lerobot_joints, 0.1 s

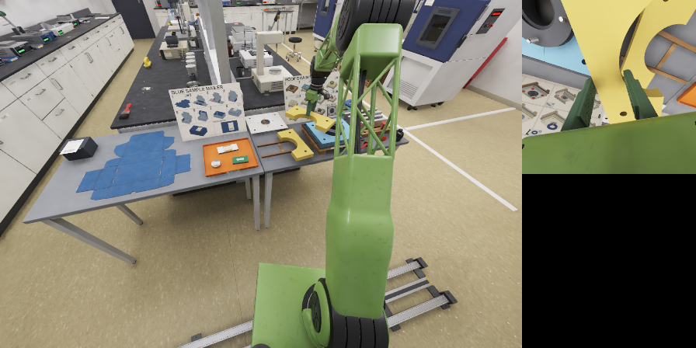R joints 0 43 81 0 56 124, 970 3 177, -1 0 -100, -83 56 0, 46. Torso joints 586. Base. Head 5 49. Camera 18 202 704, 66 6 -75, 9 -100 0
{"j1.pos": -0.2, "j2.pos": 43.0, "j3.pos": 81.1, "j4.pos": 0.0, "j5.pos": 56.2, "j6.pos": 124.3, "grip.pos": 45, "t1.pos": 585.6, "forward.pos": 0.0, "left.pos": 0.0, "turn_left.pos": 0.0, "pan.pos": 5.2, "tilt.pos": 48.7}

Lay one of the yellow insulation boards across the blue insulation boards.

{"j1.pos": 2.2, "j2.pos": 45.2, "j3.pos": 76.3, "j4.pos": 0.1, "j5.pos": 58.3, "j6.pos": 103.5, "grip.pos": 36, "t1.pos": 585.7, "forward.pos": 0.0, "left.pos": 0.0, "turn_left.pos": 0.0, "pan.pos": 5.2, "tilt.pos": 48.7}
